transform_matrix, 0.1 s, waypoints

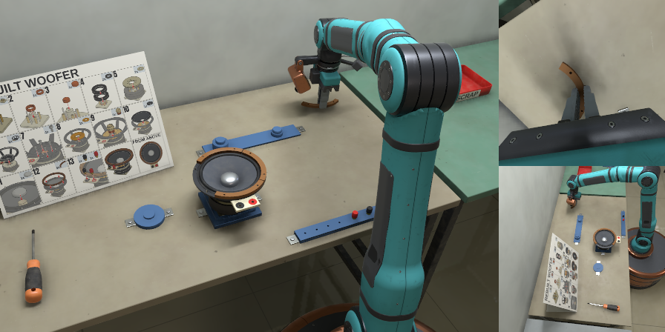R 729 -92 31, 0 0 -100, -100 7 0, 10. Camera -450 467 901, 72 -21 -66, -25 -97 3
matrix: -0.068 -0.998 0.000 0.729 -0.998 0.068 -0.002 -0.092 0.002 0.000 -1.000 0.031; gripper: 0.010

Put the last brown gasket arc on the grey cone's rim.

matrix: -0.193 -0.981 -0.001 0.698 -0.981 0.193 -0.001 -0.052 0.002 0.001 -1.000 0.064; gripper: 0.000
